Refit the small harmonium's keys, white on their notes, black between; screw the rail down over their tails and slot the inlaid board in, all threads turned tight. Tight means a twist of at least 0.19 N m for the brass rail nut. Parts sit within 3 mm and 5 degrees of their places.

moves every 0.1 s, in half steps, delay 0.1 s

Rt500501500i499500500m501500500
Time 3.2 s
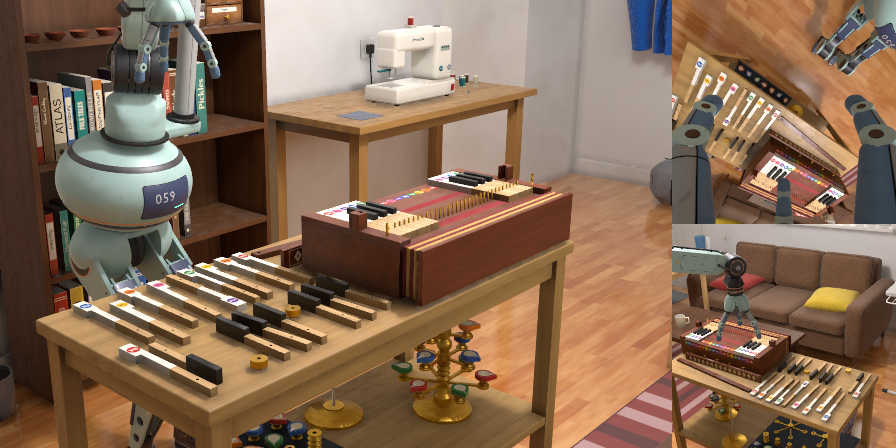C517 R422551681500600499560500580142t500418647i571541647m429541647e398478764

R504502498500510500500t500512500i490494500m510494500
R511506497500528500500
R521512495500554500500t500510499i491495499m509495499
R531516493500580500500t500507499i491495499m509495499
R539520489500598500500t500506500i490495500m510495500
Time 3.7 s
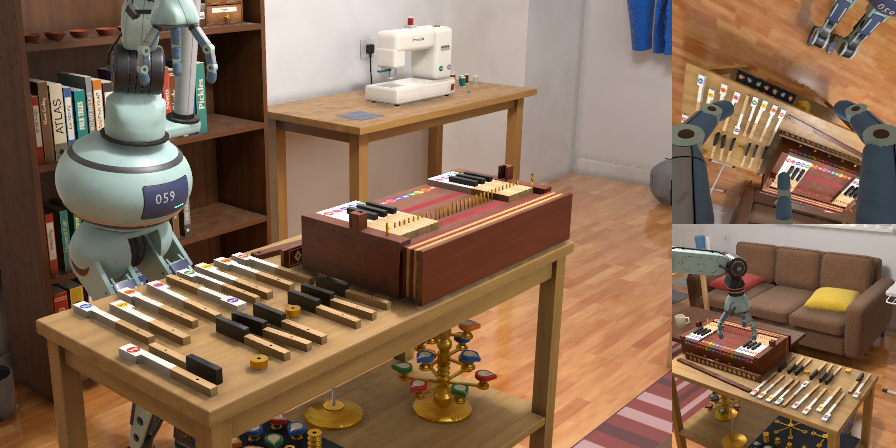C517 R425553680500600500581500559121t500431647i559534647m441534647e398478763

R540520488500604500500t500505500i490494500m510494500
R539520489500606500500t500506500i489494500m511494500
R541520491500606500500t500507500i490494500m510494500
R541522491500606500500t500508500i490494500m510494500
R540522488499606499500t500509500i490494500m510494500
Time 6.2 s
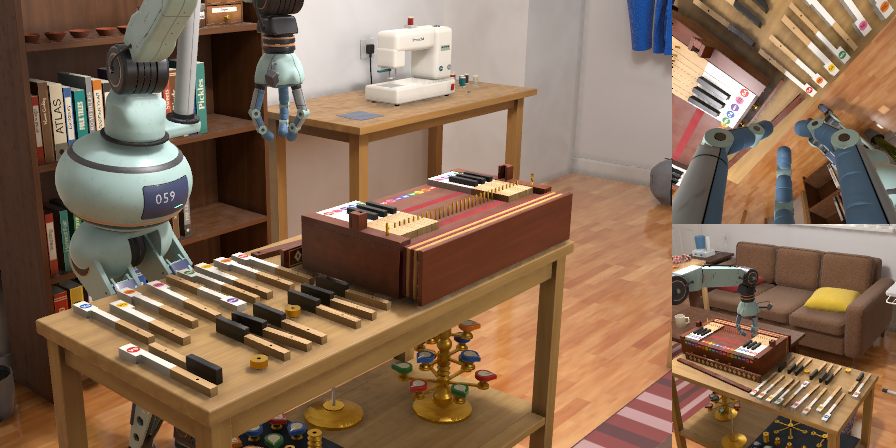C517 R474578666500600500418500558029t500477646i519511647m481511647e424505736

hold
R500500500 B501499500
B502497499
B504493499
B507489498
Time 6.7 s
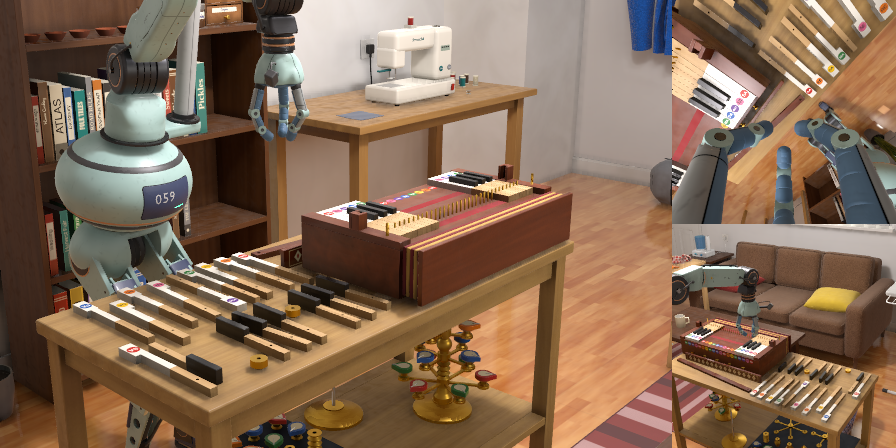C517 R473578665500600500418500558029t500477646i519511647m481511647e424505736

B510485498
B512482497
B513479496
B515477496
B517474496
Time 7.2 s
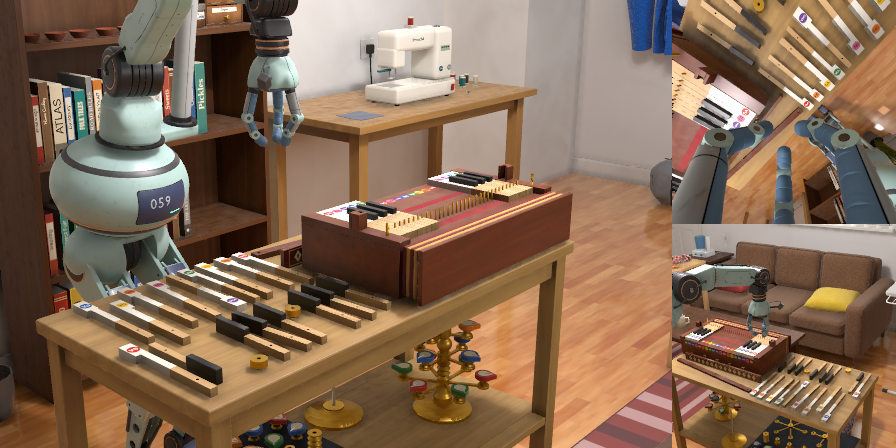C517 R471578651500600500419500559029t500477646i519511647m481511647e422505722

B519471495
B520468494
B521467494
B523465495
B524464494
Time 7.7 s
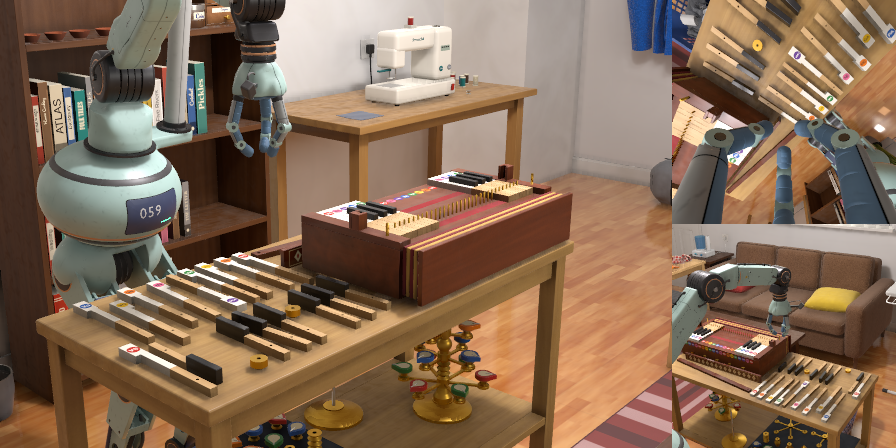C517 R467578631500600500420500560029t500477646i519511647m481511647e420505706

B524463494
B524462493
B525461493
B525460493
B525461494
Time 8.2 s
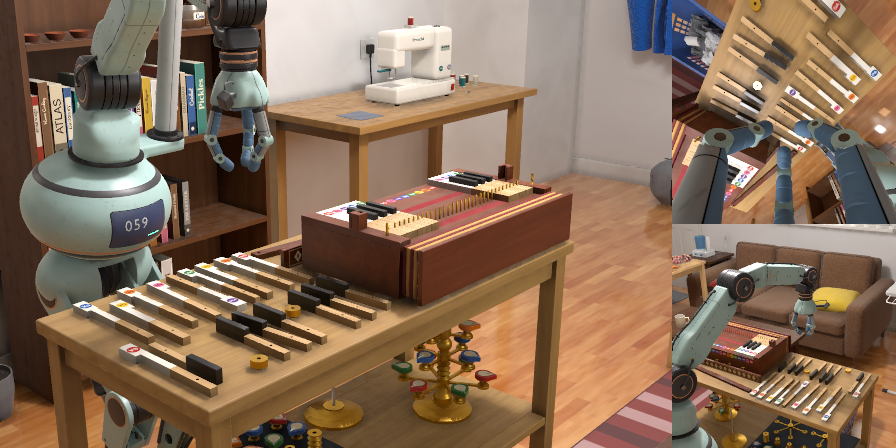C517 R460578602500600500422500562029t500477646i519511647m481511647e415505675

B525462494
B524463494
B523464494
B522465494
B521467494
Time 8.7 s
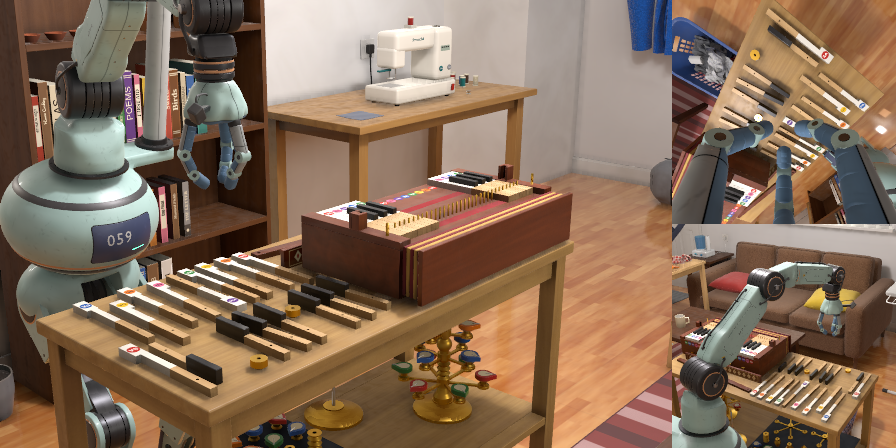C517 R455578579500600500423500564029t500477646i519511647m481511647e411505655

B520469495
B519472495
B517475496
B515477496
B513480497
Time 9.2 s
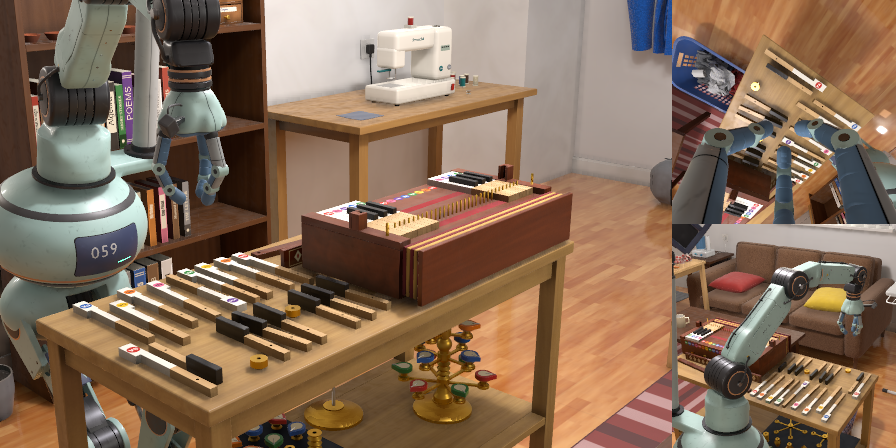C517 R449578559500600500424500565029t500477646i519511647m481511647e407505635

B510483497
B508486498
B506490498
B505494499
hold
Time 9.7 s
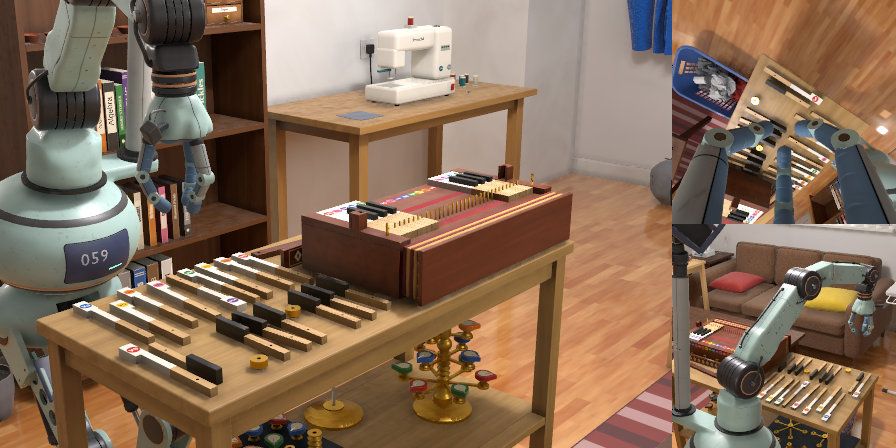C517 R446578549500600500425500566029t500477646i519511647m481511647e405505625

hold
hold
hold
hold
hold
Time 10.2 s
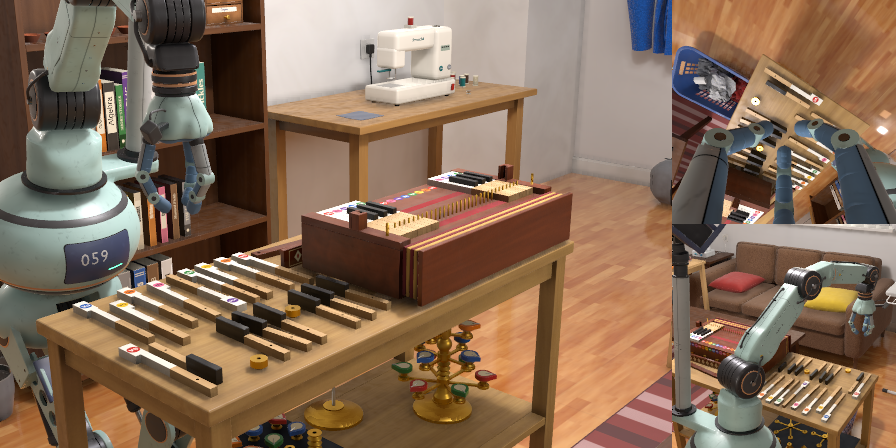C517 R447578549500600500425500566029t500477646i519511647m481511647e405505624

R500508500e500508500
R499524501e500524500
R499540501e500540500
R500548500e500548500
R500550500e501546499
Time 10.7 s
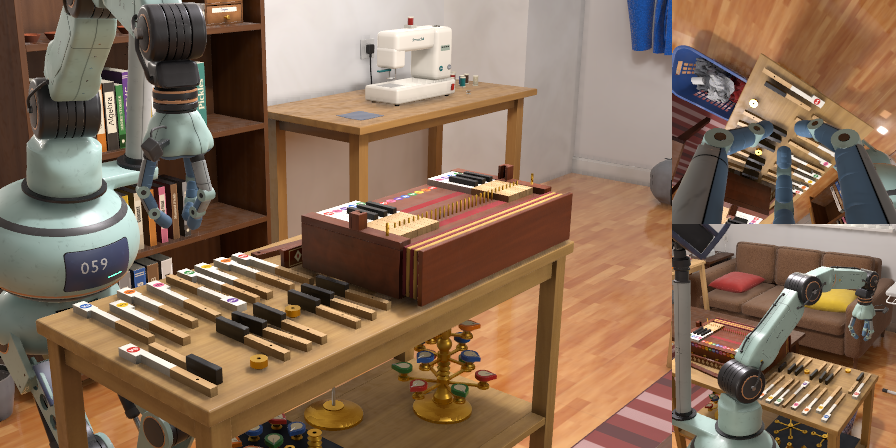C517 R446584549500600500425500566029t500477646i519511647m481511647e405509624

R501550499e501544499
R501542499e501540499
R500528500e500536500
Re499524501
hold
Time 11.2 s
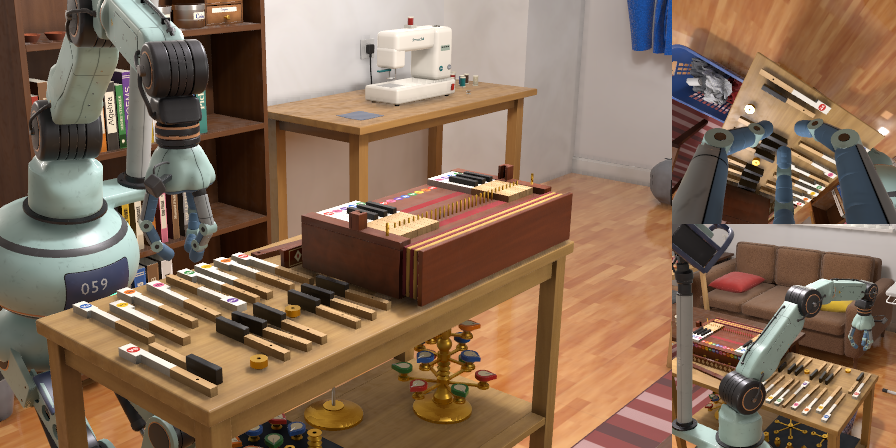C517 R446595549500600500425500566029t500477646i519511647m481511647e405521624

hold
hold
hold
R503488497t500505500i495497500m504497500
R508484488499500499500t500510500
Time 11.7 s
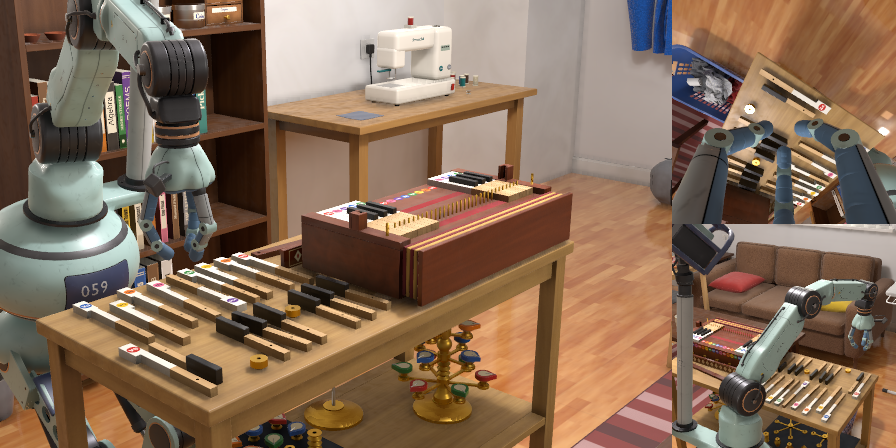C517 R446594549500600500425500566029t500478646i519511647m481511647e405522624

R519524469496502496500t500504500i495497500m504497500
R531572453494502492500t500505500i495497500m505498500
R539600441492502491500m505498500
R540606440491502492500t500503499i496498498m504498498
R538606443491502492500t500509496i489494494m510494494
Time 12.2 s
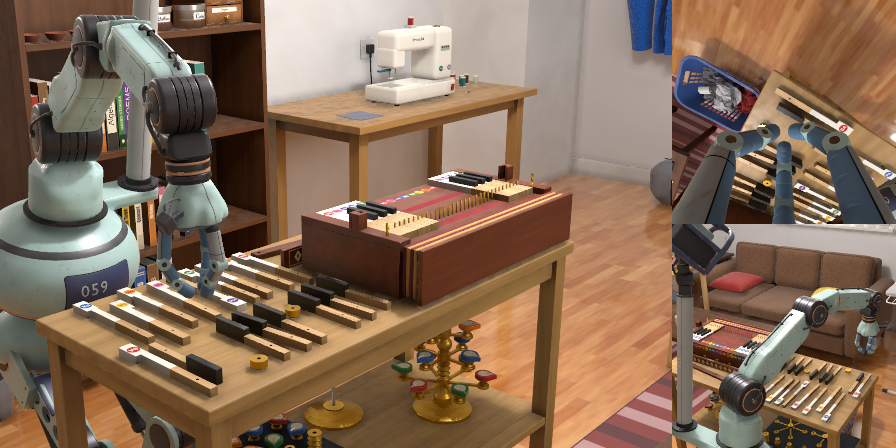C517 R455611536506600495426508567011t500487646i511507647m488507646e409538615

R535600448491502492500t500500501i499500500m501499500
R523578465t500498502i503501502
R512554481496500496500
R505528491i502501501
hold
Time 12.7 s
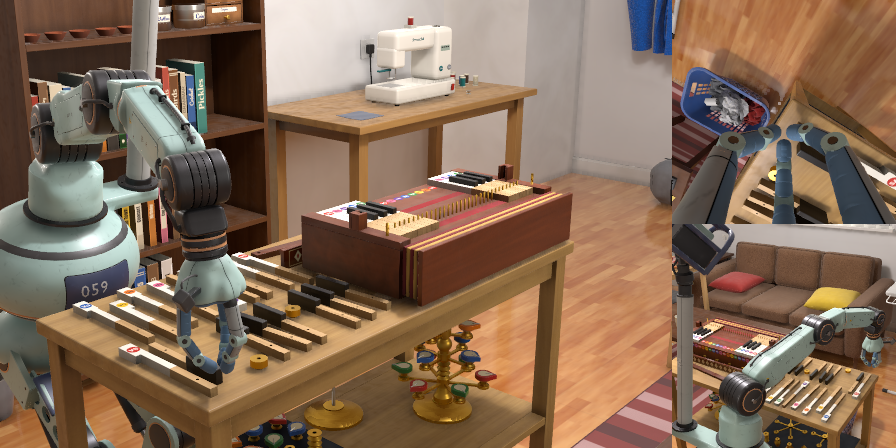C517 R460629528510599491427513567009t500487647i511506646m490506646e412554609

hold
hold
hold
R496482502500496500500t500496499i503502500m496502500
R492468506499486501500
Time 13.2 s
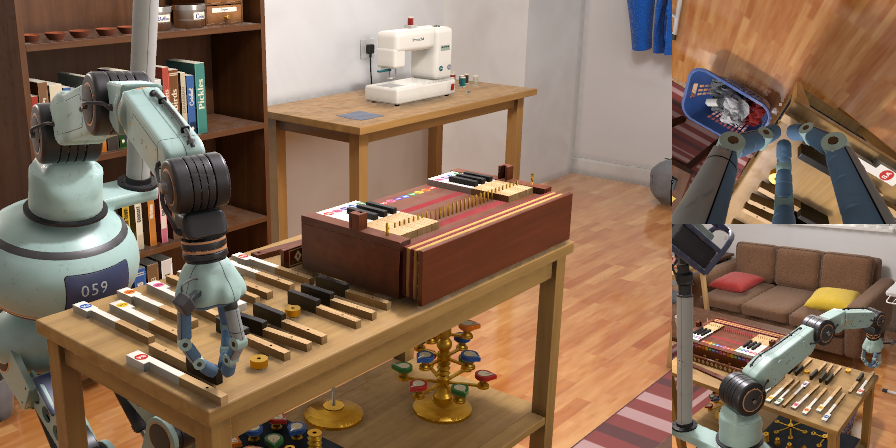C517 R460629528510599490427514567009t500487647i511506647m489506646e412554609

R478472518496456504500t500497500i503502500
R465488530492424506500
R455498538491406508500
R450502541491400510500
R450506541491400510500
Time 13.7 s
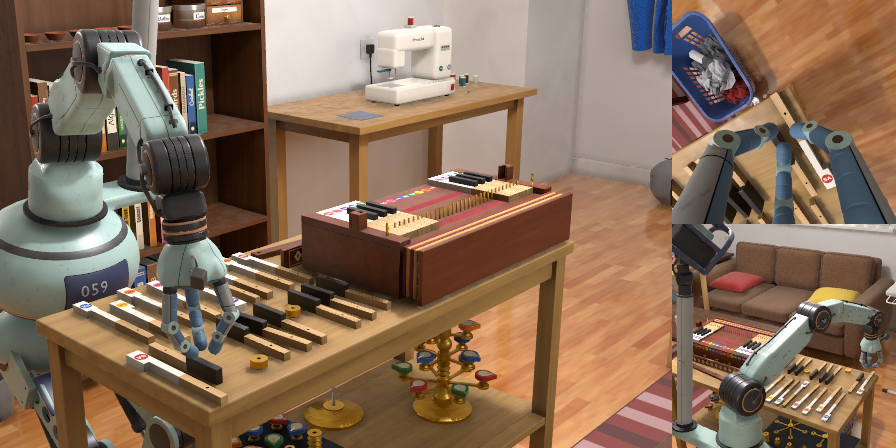C517 R452625535510599490402512513017t500483647i514508647m486508646e408538614

R451506540492400509500
R453506541492400509500
R453506541489400509500
R451506540489400509500
R451506540491400510500
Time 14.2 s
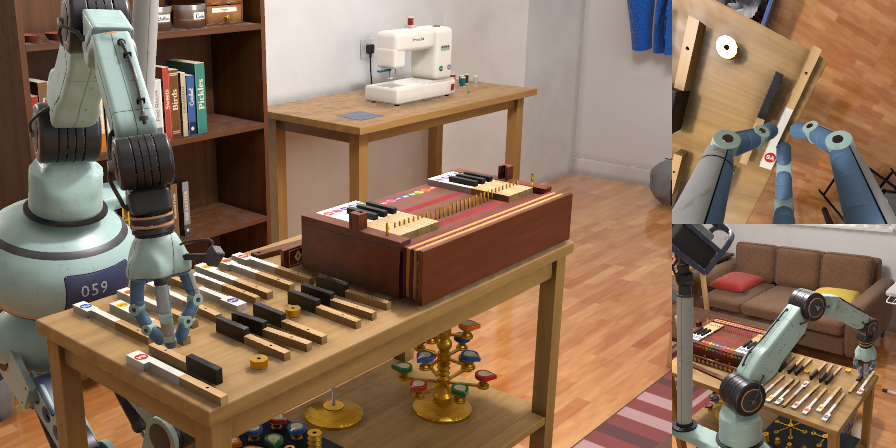C517 R439626546511599490431500428017t500483647i514508647m486508646e402523622

R453508541491398510500
R453508541491398510500
R451506540491400510500
R451506540491400510500
R455508538491404510500
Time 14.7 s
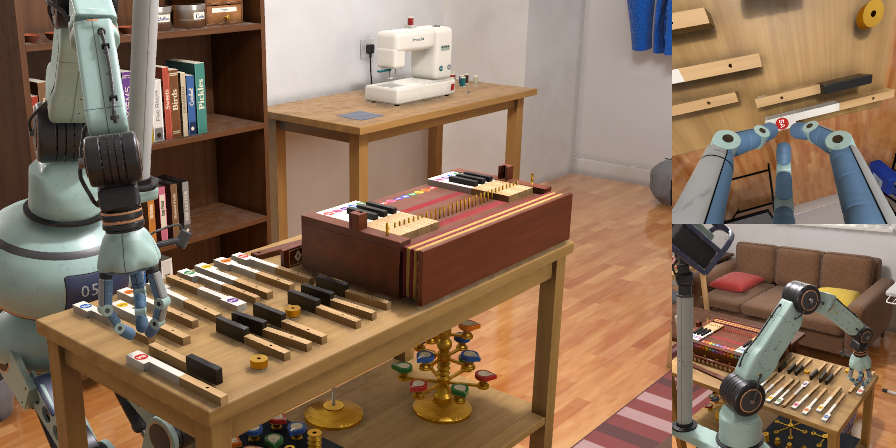C517 R426628557511599490519488403017t500483647i514508647m486508646e397514628

R458512535492412509500
R469520526495432506500
R481522515496458504500
R492516506499482504500
R497506503
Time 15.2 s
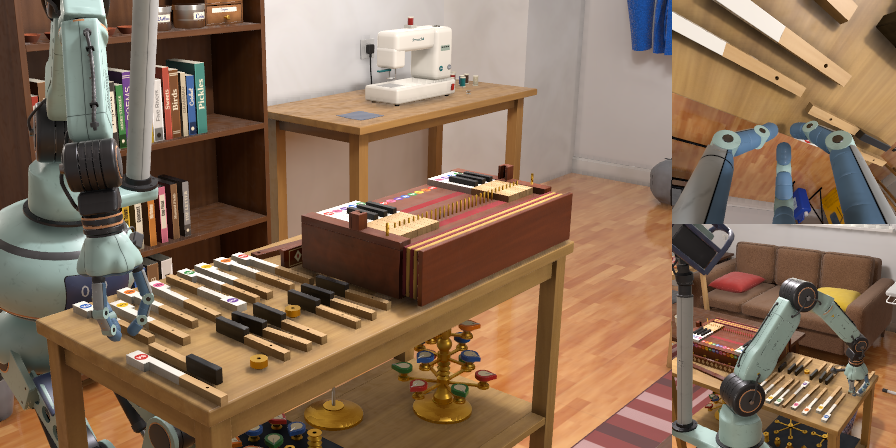C517 R417633564510599490572486432017t500483647i514508647m486508646e394510631

R500500500500500500500
hold
hold
R505510494
R512518489
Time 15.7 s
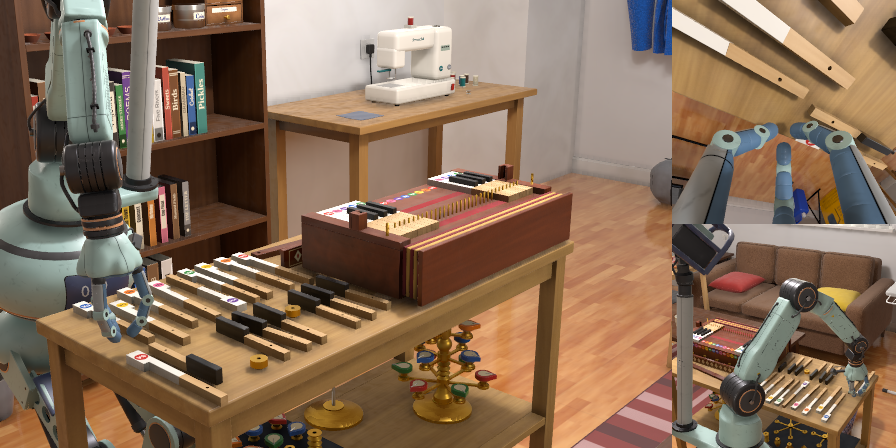C517 R418634564510599490572486432017t500483647i514508647m486508646e394511630

R509524492
R505526497
R511516491
R517506483
R526502477
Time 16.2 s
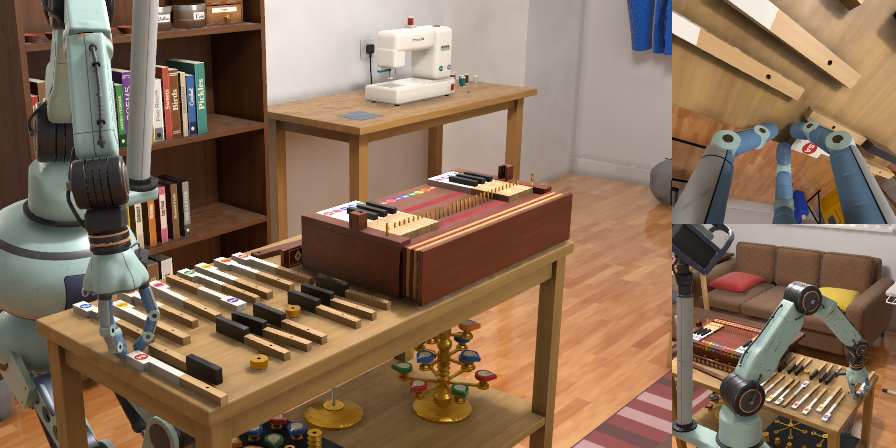C517 R420638562510599490572486432017t500483647i514508647m486508646e396515627

R530500473
R527500476
R521498479
R511496491
R501492499
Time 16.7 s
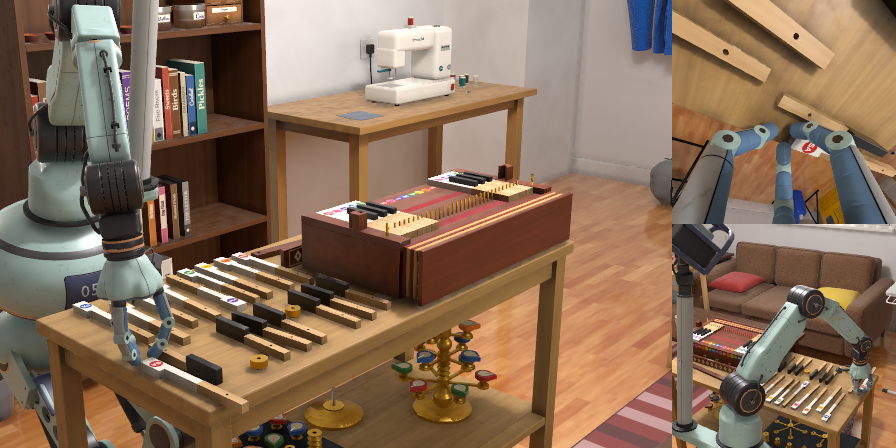C517 R427638556510599490572486432017t500483647i514508647m486508646e398519624

R499492501
hold
hold
hold
R500482500500502500500
R506460500503510500500
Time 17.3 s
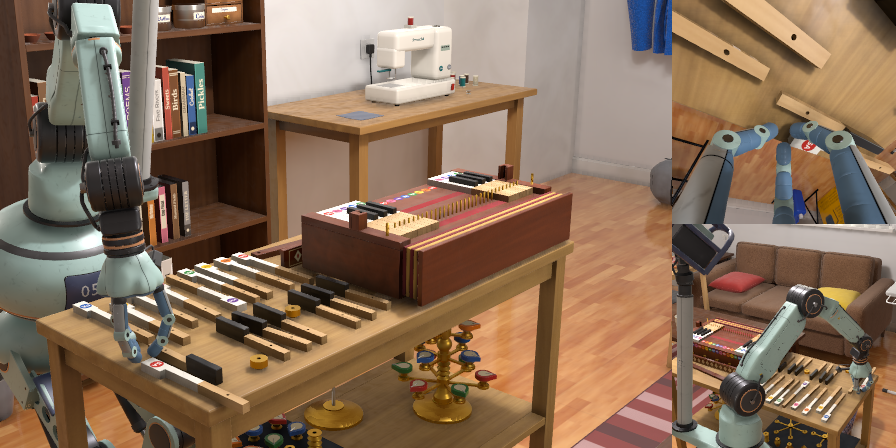C517 R427637556510599490572486432017t500483647i514508647m486508646e398518624

R524438497506540500500
R544424493511570499500
R553420494513588501500
R558422492513596501500
R559422494510598501500
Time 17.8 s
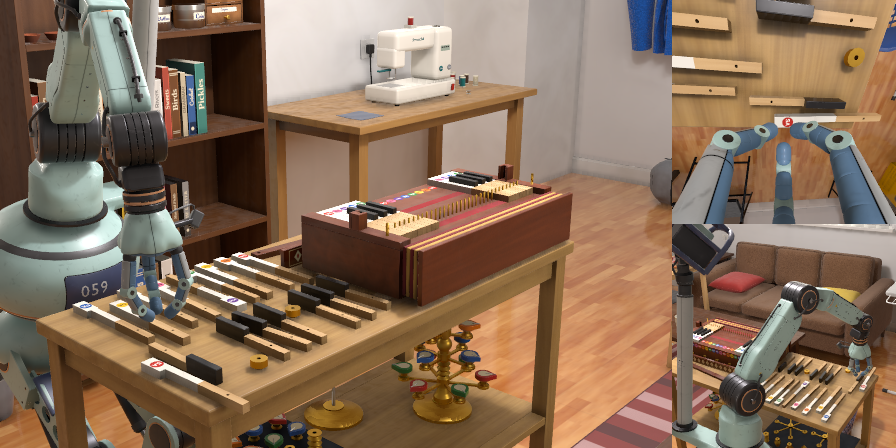C517 R438616555506600495517494402017t500483647i514508647m486508646e401516629

R558424492509596502500
R556428494509594502500
R552438493507588504500
R539460495504566504500
R525482499503544503500
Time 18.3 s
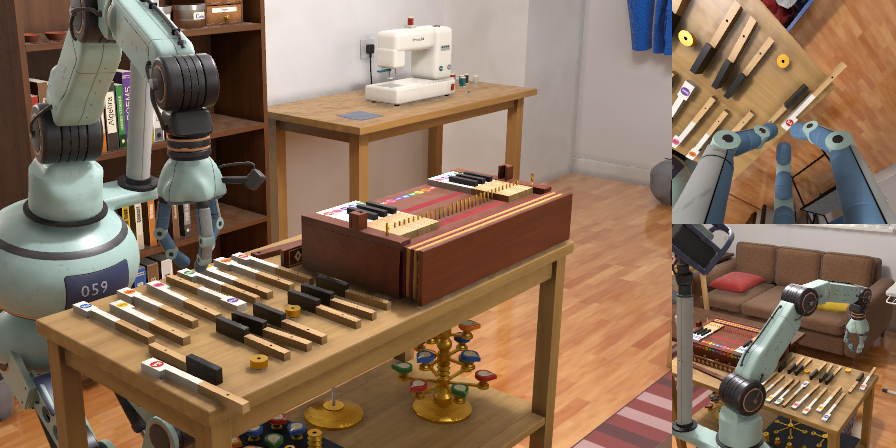C517 R451599553501600499445499416017t500483647i514508647m486508646e406520627

R511494499501522501500
R504500498500506500500
hold
hold
hold
B500495501
